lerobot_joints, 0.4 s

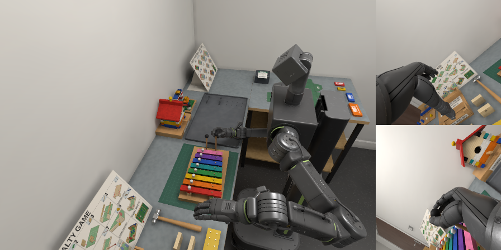R joints -23 8 -12 117 127 -29 -16, 385 -40 954, 18 90 39, 98 -20 1, 18, tips 13 24 105, 18 55 106, 3 54 106, -8 34 56, -18 33 50. L joints 105 128 -68 112 109 -69 -15, 279 552 1180, 35 0 -94, -94 0 -35, 81, tips 13 10 103, 18 -89 104, 3 -90 105, -11 -90 102, -24 -88 86. Torso joints 719. Base. Camera 210 885 1845, 26 -71 -66, -95 -30 -7
{"right_j1.pos": -23.2, "right_j2.pos": 7.9, "right_j3.pos": -12.1, "right_j4.pos": 117.0, "right_j5.pos": 127.5, "right_j6.pos": -29.3, "right_j7.pos": -16.4, "right_grip.pos": 22, "right_thumb_x.pos": 13.1, "right_thumb_y.pos": 23.8, "right_thumb_z.pos": 105.2, "right_index_x.pos": 18.3, "right_index_y.pos": 55.0, "right_index_z.pos": 105.8, "right_middle_x.pos": 3.4, "right_middle_y.pos": 53.7, "right_middle_z.pos": 105.5, "right_ring_x.pos": -8.0, "right_ring_y.pos": 33.8, "right_ring_z.pos": 55.9, "right_little_x.pos": -18.2, "right_little_y.pos": 32.9, "right_little_z.pos": 50.0, "left_j1.pos": 105.0, "left_j2.pos": 127.9, "left_j3.pos": -68.4, "left_j4.pos": 112.2, "left_j5.pos": 108.9, "left_j6.pos": -68.8, "left_j7.pos": -14.5, "left_grip.pos": 100, "left_thumb_x.pos": 12.7, "left_thumb_y.pos": 10.4, "left_thumb_z.pos": 103.3, "left_index_x.pos": 17.7, "left_index_y.pos": -89.1, "left_index_z.pos": 104.2, "left_middle_x.pos": 3.3, "left_middle_y.pos": -89.6, "left_middle_z.pos": 105.2, "left_ring_x.pos": -10.5, "left_ring_y.pos": -90.1, "left_ring_z.pos": 102.1, "left_little_x.pos": -23.7, "left_little_y.pos": -87.9, "left_little_z.pos": 85.7, "t1.pos": 719.2, "forward.pos": 0.0, "left.pos": 0.0, "turn_left.pos": 0.0}

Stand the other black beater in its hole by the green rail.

{"right_j1.pos": -23.3, "right_j2.pos": 6.8, "right_j3.pos": -11.4, "right_j4.pos": 115.2, "right_j5.pos": 128.0, "right_j6.pos": -31.1, "right_j7.pos": -17.7, "right_grip.pos": 4, "right_thumb_x.pos": 13.2, "right_thumb_y.pos": 33.3, "right_thumb_z.pos": 102.8, "right_index_x.pos": 17.9, "right_index_y.pos": 51.3, "right_index_z.pos": 105.2, "right_middle_x.pos": 3.9, "right_middle_y.pos": 49.0, "right_middle_z.pos": 103.6, "right_ring_x.pos": -8.0, "right_ring_y.pos": 33.8, "right_ring_z.pos": 56.0, "right_little_x.pos": -18.1, "right_little_y.pos": 32.9, "right_little_z.pos": 50.0, "left_j1.pos": 105.0, "left_j2.pos": 127.9, "left_j3.pos": -68.4, "left_j4.pos": 112.2, "left_j5.pos": 108.9, "left_j6.pos": -68.8, "left_j7.pos": -14.5, "left_grip.pos": 100, "left_thumb_x.pos": 12.7, "left_thumb_y.pos": 10.4, "left_thumb_z.pos": 103.3, "left_index_x.pos": 17.7, "left_index_y.pos": -89.1, "left_index_z.pos": 104.2, "left_middle_x.pos": 3.3, "left_middle_y.pos": -89.6, "left_middle_z.pos": 105.2, "left_ring_x.pos": -10.5, "left_ring_y.pos": -90.1, "left_ring_z.pos": 102.1, "left_little_x.pos": -23.7, "left_little_y.pos": -87.9, "left_little_z.pos": 85.7, "t1.pos": 719.2, "forward.pos": 0.0, "left.pos": 0.1, "turn_left.pos": 0.0}
